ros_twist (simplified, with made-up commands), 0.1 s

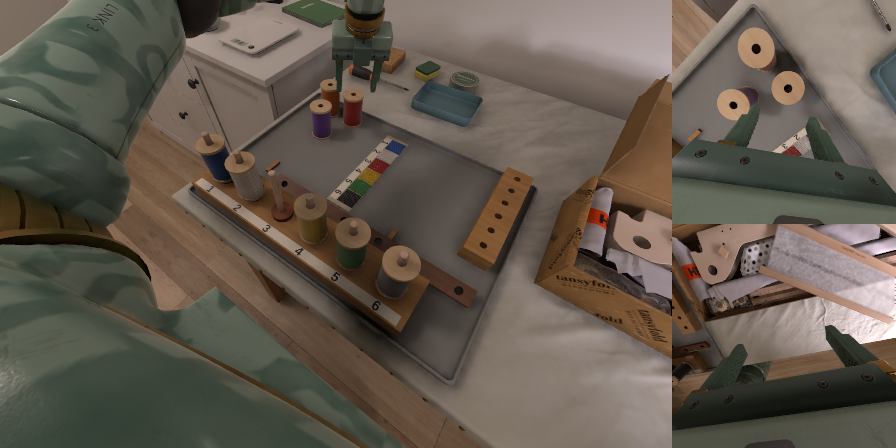R 537 -430 323, 0 0 -100, 0 -100 0, 110. L 692 352 132, 12 13 -98, 60 -80 -3, 65. Base. Head 36 57. Camera 194 42 464, 44 32 -84, 59 -80 0

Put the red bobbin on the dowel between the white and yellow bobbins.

right_twist: {linear: {x: 0.000, y: 0.000, z: 0.000}, angular: {x: 0.00, y: 0.00, z: 0.00}}
right_gripper: {position: 0.110}
left_twist: {linear: {x: 0.081, y: 0.072, z: -0.044}, angular: {x: 0.04, y: -0.04, z: 0.33}}
left_gripper: {position: 0.066}
cmd_vel: {linear: {x: 0.000, y: 0.000}, angular: {z: 0.00}}
head: {pan: 0.00, tilt: 0.00}
